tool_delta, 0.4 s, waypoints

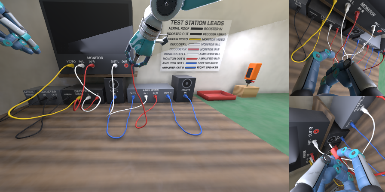R -42 10 405, -42 66 62, -26 57 -78, 0, tips 0 18 96, 9 0 122, 0 -16 67, -11 0 123. L -319 -29 299, 20 75 63, 23 -66 71, 0, tips 0 -17 96, 15 0 123, 0 16 68, -15 0 123. Base. Head 0 20. Camera 1059, 0 35 94, 100 0 0

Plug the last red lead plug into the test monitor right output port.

R471471558499495501500t500506489i483500489m500499510r518500489 L500500500t500494489i500500500m500500510r500500500 B500500500
